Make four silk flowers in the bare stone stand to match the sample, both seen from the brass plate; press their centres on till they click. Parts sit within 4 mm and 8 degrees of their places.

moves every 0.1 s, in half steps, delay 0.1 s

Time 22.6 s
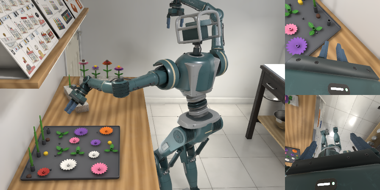C527 R561611739500600499583500556110e626583714 L397708591447570453433500575025e478652564

L516506393498464501500
L518506393500464500500e518500481
L518506393500464500500e517504484
L517506395500464500500e512504488
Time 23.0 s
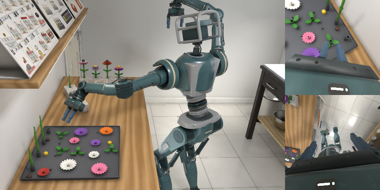C527 R561611739500600499583500556110e626583714 L400709568461570440416500554025e482651560

L517506395499466498500
L517506397500466500500
L517506411500470500500
L511504434500478500500
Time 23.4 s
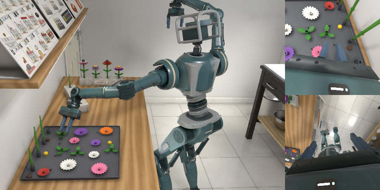C527 R561611739500600499583500556110e626583714 L404711545479570432405500530025e484652558

L507502460500486500500
L502500484
hold
hold
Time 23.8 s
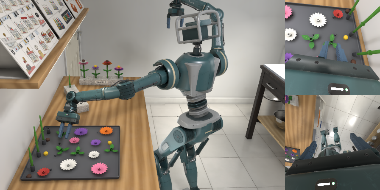C527 R561611739500600499583500556110e626583714 L405711535487570430402500519025e484652558

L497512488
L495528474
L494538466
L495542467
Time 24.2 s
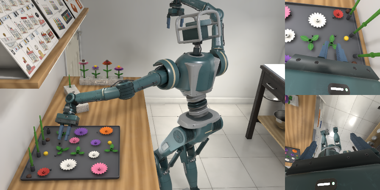C527 R561611739500600499583500556110e626583714 L405714532487570430402500519025e483652559

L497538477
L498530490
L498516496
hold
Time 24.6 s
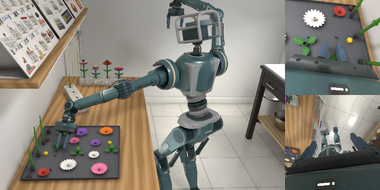C527 R561611739500600499583500556110e626583714 L404722527487570430402500519025e480653562

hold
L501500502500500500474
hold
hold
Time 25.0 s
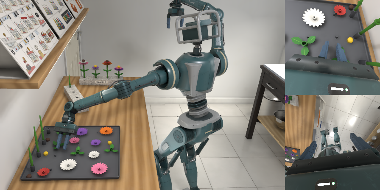C527 R561611739500600499583500556110e626583714 L404723527486570430402500519020e480653562

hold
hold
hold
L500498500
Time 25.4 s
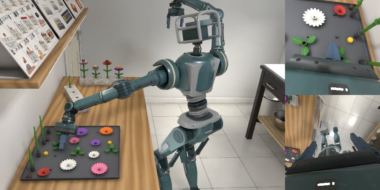C527 R561611739500600499583500556110e626583714 L404723527487570430402500519000e480653562

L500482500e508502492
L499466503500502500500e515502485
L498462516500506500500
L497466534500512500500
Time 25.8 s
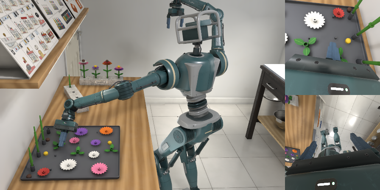C527 R561611739500600499583500556110e626583714 L404718528486570430402500520000e482653560

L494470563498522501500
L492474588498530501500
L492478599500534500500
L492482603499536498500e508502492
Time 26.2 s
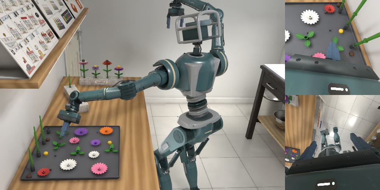C527 R561611739500600499583500556110e626583714 L402712543473570433407500537000e485651557

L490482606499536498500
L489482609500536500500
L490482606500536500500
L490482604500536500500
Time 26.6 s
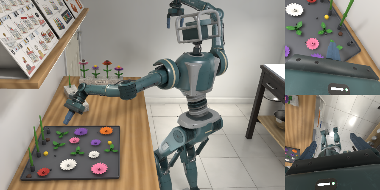C527 R561611739500600499583500556110e626582714 L401708566456569443421501561000e486651556

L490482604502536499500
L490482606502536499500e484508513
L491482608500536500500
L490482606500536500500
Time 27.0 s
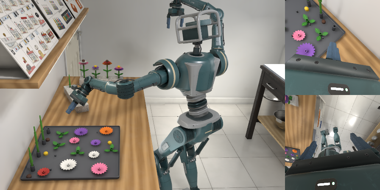C527 R561611739500600499583500556110e626583714 L399703589443570457440500580000e483651559

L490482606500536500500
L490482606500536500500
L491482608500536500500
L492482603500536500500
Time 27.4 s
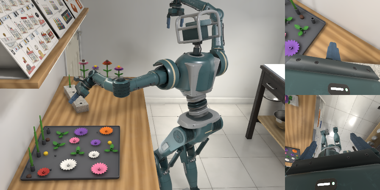C527 R561611739500600499583500556110e626583714 L397699612433570473463501593000e478652564

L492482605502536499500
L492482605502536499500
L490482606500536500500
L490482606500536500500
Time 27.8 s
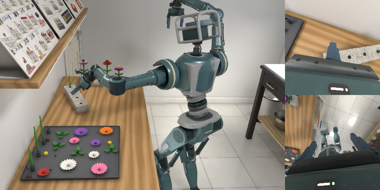C527 R561611739500600499583500556110e626583714 L396695634429570492489500599000e472652571

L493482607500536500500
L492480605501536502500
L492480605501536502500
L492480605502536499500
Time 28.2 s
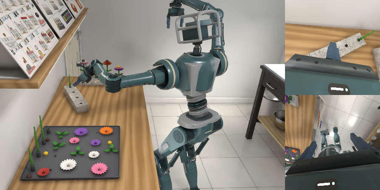C527 R561611739500600499583500556110e626583714 L394691657429570511516501599000e466653581

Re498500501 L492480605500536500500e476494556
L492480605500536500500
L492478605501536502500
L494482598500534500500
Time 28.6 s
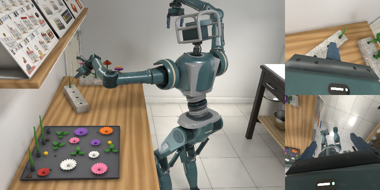C527 R561611739500600499583500556110e626583714 L393687680435570529542501591000e461653593

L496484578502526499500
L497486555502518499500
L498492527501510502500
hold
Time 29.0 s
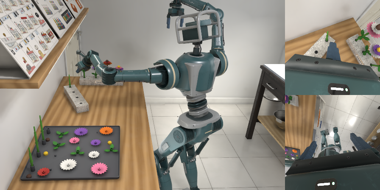C527 R561611739500600499583500556110e626583714 L392684695441570541557500582000e458653605

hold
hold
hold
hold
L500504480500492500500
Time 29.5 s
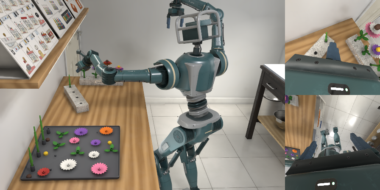C527 R561611739500600499583500556110e626583714 L392684695441569541557500582000e458653605

L503508455500484500510
L502514428500474500506
L503516410500468500506
L503518403500464500500
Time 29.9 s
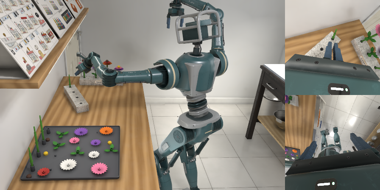C527 R561611739500600499583500556110e626583714 L392686684436569532545500589002e459653599

L504518401499464498504
L503518399499464498500
L503518399500464500500
L504520401500462500500
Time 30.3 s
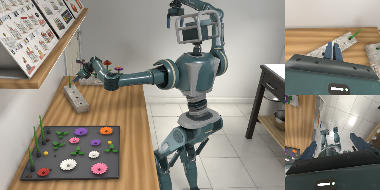C527 R561611739500600499583500556110e626583714 L393690663430570514520500598007e463654587

L504520401500462500503
L504518401500464500500
L505518398500464500500
L506518400499462498500
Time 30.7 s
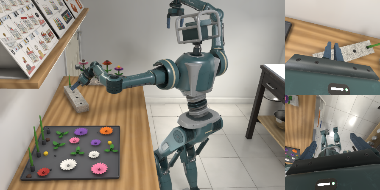C527 R561611739500600499583500556110e626583714 L394694641428569495492500600010e468653578

L504518401499462498504
L503520399500464500500
L505520398500464500500e520502470
L505518398500462500500e519502473
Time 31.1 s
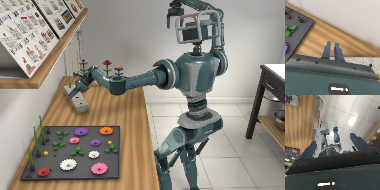C527 R561611739500600499583500556110e626583714 L394698619433570476466500594014e472652571

L505516403499464498504e517500478
L506518400499464498500e517498478
L506520400500462500500
L505518403498464501500
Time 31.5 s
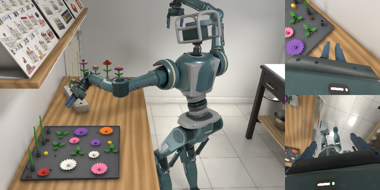C527 R561611739500600499583500556110e626583714 L395702597442570458441500581018e477652565

L506518400498464501503
L506518400500462500500
L506518400500462500500
L507518399500464500500
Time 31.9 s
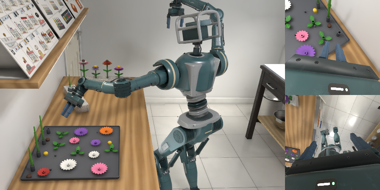C527 R561611739500600499583500556110e626583714 L396706576456570444421500562021e479651563

L506518400500464500500
L505516403500464500500e496506502
L505516409500466500503e493510505
L505514429500474500500
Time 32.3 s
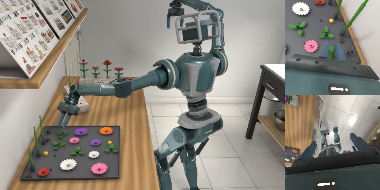C527 R561611739500600499583500556110e626583714 L397710555473570434408500538021e479651562

L504510448500482500500
L502504473500490500500
hold
hold
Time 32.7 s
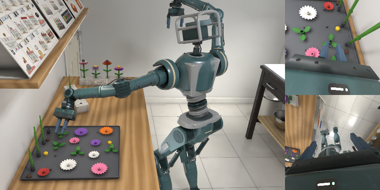C527 R561611739500600499583500556110e626583714 L398712545481570431404500527024e478652564

hold
hold
L499512487
L495526474
L493538464
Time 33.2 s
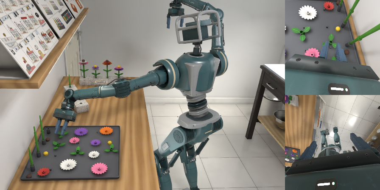C527 R561611739500600499583500556110e626583714 L397713543481570431404500527024e478652564

L493542464
L497538473
L498528490
L499514498
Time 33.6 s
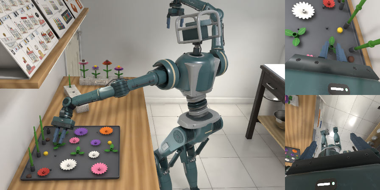C527 R561611739500600499583500556110e626583714 L396722537481570431404500527024e476653566

L500506500
hold
hold
L500498500500500500476
hold
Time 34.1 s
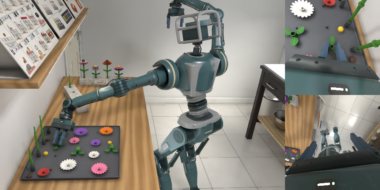C527 R561611739500600499583500556110e626583714 L396723537481570431404500527024e475653567

hold
hold
L500498500
L500482500
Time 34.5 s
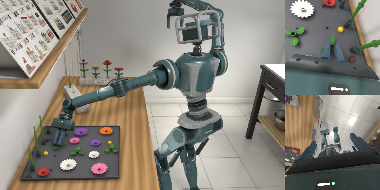C527 R561611739500600499583500556110e626583714 L396723537481570431404500527014e475653567

L499468503500502500500
L500464515500506500500
L499468533500512500500
L497470560500520500500
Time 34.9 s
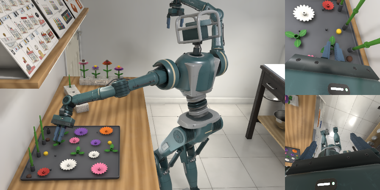C527 R561611739500600499583500556110e626583714 L396717538480570432404500529014e477652565

L497472580498528501500e517502480
L496476593498534501500e515502485
L495478597500536500500
L495480597500536500500
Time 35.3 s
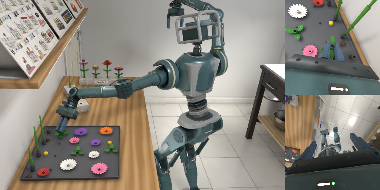C527 R561611739500600499583500556110e626583714 L396711554466570437412500547014e481652561

L494480598500536500500
L494482600500536500500
L496482599501534497500
L494482600502536499500
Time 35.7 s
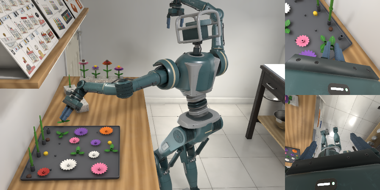C527 R561611739500600499583500556110e626583714 L395707575451569448427500569014e481651560

L494482600500536500500
L496482599500536500500e486508513
L496480599500536500500e485510515
L496480599500536500500
